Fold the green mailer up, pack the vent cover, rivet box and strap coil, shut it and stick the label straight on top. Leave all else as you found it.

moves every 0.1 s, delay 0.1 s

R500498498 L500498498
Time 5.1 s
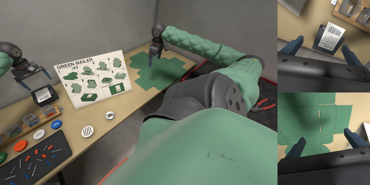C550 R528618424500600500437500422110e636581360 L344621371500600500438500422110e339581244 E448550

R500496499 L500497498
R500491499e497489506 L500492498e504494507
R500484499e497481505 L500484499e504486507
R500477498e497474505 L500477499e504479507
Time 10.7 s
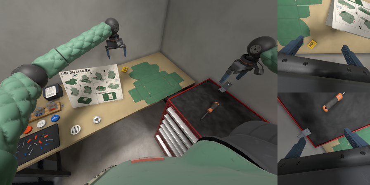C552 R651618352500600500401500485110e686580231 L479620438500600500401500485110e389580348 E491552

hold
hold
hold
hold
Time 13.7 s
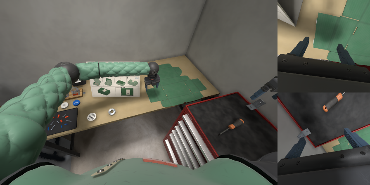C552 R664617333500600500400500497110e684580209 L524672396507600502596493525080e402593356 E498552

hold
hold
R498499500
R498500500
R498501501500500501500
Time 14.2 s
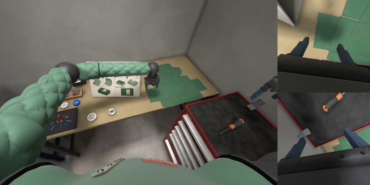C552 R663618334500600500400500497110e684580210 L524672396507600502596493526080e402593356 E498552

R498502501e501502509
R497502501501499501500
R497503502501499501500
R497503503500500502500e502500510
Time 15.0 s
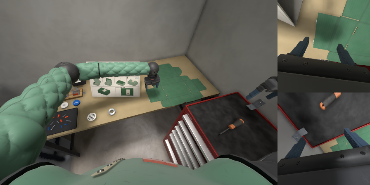C552 R662623337495600501400495496110e683585212 L524672396507600502596493526080e402593356 E498552

R496506505500499502500e501504512
R495507506501499502500e501503512
R494508507501499503500e501503513
R493508507501499503500e501503513
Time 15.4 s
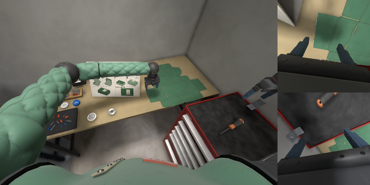C552 R660627340491600501401491494110e683588215 L524672396507600502596493526080e402593356 E498552

R493508508501499503500e501503514
R493509508501499503500e501503514
R492509509501499503500e500505516
R491509510501498503500e500506517
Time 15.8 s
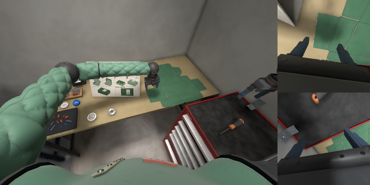C552 R657632345486599502401486492110e682592218 L524672396507600502596493526080e402593356 E498552

R491510511501498503500e500505518
R491510511501498503500e500505518
R490510512501498503500e500505518
R489510512501498503500e499507520
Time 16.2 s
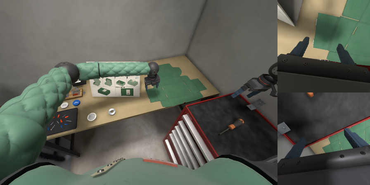C552 R654636350482598502402483489110e681595224 L524672396507600502596493526080e402593356 E498552

R489510513501498503500e499506520
R488510514501498503500e499506521
R487510514501497503500e499505521
R487509514501497503500e499505522
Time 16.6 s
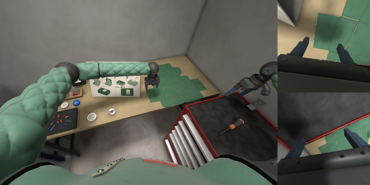C552 R649642356478597502403478486110e681599230 L524672396507600502596493526080e402593356 E498552

R486509515501497503500e498506522
R486509516501497503500
R486509516502498503500
R485508516502497503500
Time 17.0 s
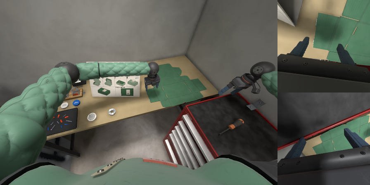C552 R644646364473596503405474481110e680601237 L524672396507600502596493526080e402593356 E498552

R484508517501497502500e496508525
R485507517501497502500e496506526
R485507517502497502500e495507526
R484507518502497502500e494508526
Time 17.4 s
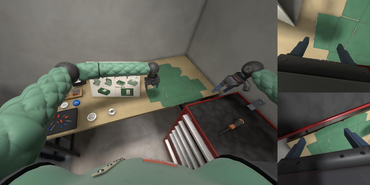C552 R637651373469595503407471476110e679603245 L524672396507600502596493526080e402592356 E498552

R484506518501497502500e494507527
R485505517501496501500e493507528
R485505518502496501500e493506527
R484504518502497501500e493505527
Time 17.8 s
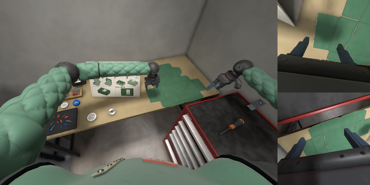C552 R630654381467595503410470470110e678603255 L525672396507600502596493526080e402593356 E498552

R485503518502497501500e492505528
R485503518502496501500e492505528
R486502518502496501500e492504529
R486502518501497500500e492502529
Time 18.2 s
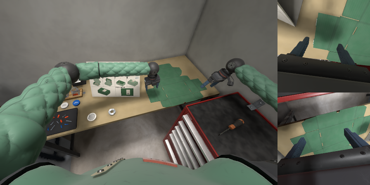C552 R625656388466594503412469465110e676602264 L525672396507600502596493526080e402592356 E498552

R487501518501497499500e491502528
R488500518502496499500e491501528
R488500518502496500500e492500527
R490499517502497499500e492499527
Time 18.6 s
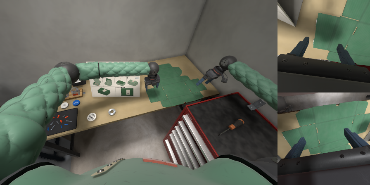C552 R620657398467594502414471459110e675600273 L525672395507600502596493526080e402592356 E498552

R491498516502498499500e492498526
R492498516501498499500e492496526
R494498515501498498500e491496526
R496498515501498498500e491496526
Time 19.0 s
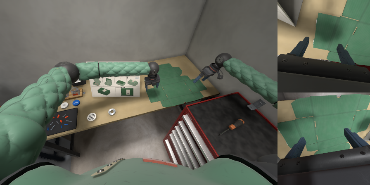C552 R617657404469595503414473456110e673596281 L525672395507600502596493526080e402592355 E498552

R499498514500499498500e492494524
R500497513499500498500e493492524
R502496512499501497500e493492523
R504497511499501497500e493493521
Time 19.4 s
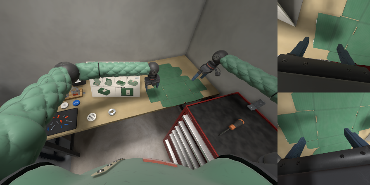C552 R618657410472596501414475456110e672591289 L525672395507600502596493526080e402592355 E498552

R506496511499501497500e493492520
R508495510499502497500e493491520
R509495509499502497500e493491519
R509495509499502497500e493491519
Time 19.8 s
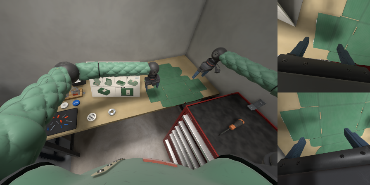C552 R621656415476597500412478459110e672585294 L525672395507600502596493526080e402592355 E498552

R510495508499502497500e493491519
R511494508499503497500e493492518
R511493507499503496500e493492517
R512493507499502496500e493492516
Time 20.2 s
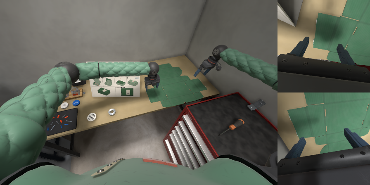C552 R627655419481598499409482463110e672579298 L525672395507600502596493526080e402592355 E498552

R512493507499502497500e493491516
R512493506499503497500e493492516
R512492506500503497500e493492516
R511492505500502497500e493493515
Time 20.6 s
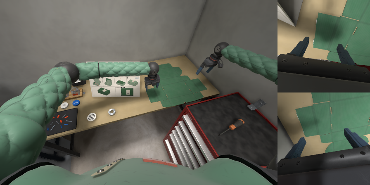C552 R632653422484599498407485466110e671574301 L525672395507600502596493526080e402592355 E498552

R512492504500502497500e493495514
R511492503500502498500e493495515
R511492504500502498500e493494514
R511492504500502497500e493495513
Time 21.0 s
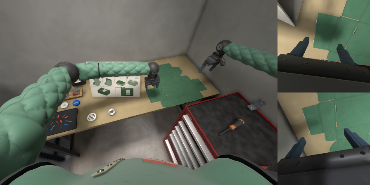C552 R637650424488599498406488469110e671569303 L525672395507600502596493526080e402592355 E498552

R510493503500502497500e493496513
R509493502500502498500e493497513
R508493502500502499500e493497512
R507493501500502499500e493498512
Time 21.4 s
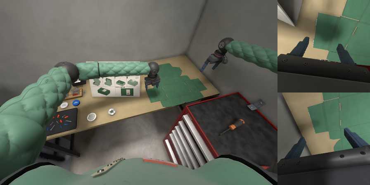C552 R641648426490600498405490472110e671566304 L525671395507600502596493526080e402592355 E498552

R507493501500502498500e493499511
R506494501e492501513
R504495501500501499500e492499514
R503496500
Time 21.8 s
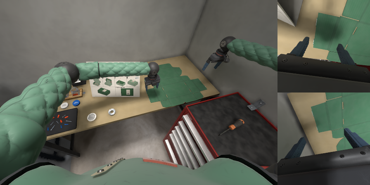C552 R644647427492600498404492474110e671563305 L525672395507600502596493526080e402592355 E498552

R503496499500501499500
R502496499
hold
hold
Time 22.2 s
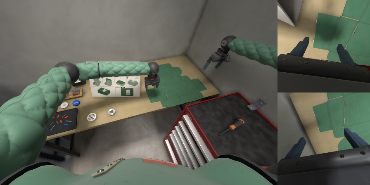C552 R646646427493600498404493475110e671563305 L525672395507600502596493526080e402592355 E498552

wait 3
R499497498
R499496497
R499496497
hold
hold
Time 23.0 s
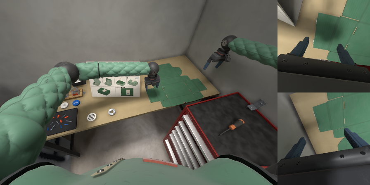C552 R646645427493600498404493475110e672562304 L525672395507600502596493526080e402592355 E498552

R498519498500500500470 L501517498
R497541498 L503535498
R497554498e484524519 L504544497
R498551499500499499500e483522519 L503539498500499499500
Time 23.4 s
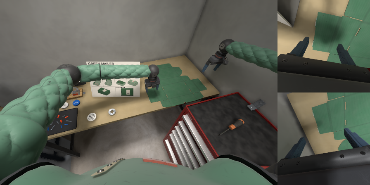C552 R645660427493600498404492475085e669568307 L526684395507600502596493526080e405599354 E498552

R498550497e483524517 L501524497
R497549496e482527517 L500507497
R497549496e480528518 L499498499
R497547497e478528520 L499499499
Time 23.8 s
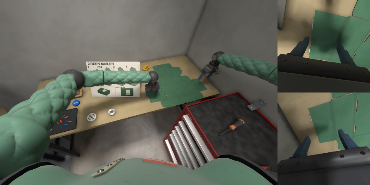C552 R644680426493600498404493474080e665576310 L526690394507600502596492526080e406602352 E498552

R497536498 L500505499
R497520498 L502510500
R495506498 L504507500
R493501499 L506502503
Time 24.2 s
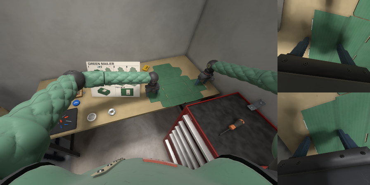C552 R644693426494600498404494474080e662581312 L527693394507600502596493526081e408604352 E498552

R497500512 L509501515
R502500526 L511500528
R505499535 L511500537
R505499536 L510500538
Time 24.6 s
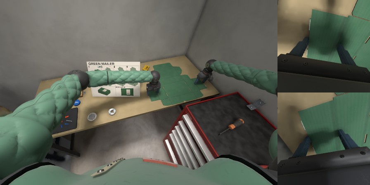C552 R645693434495600498404494474080e655584321 L531693403506600501596494527082e416603355 E498552

R505499536 L510500538e531497505
R504499533 L510499534
R501497520500499500500 L507497523501501499500
R497493507501499499500 L504493509500501501500
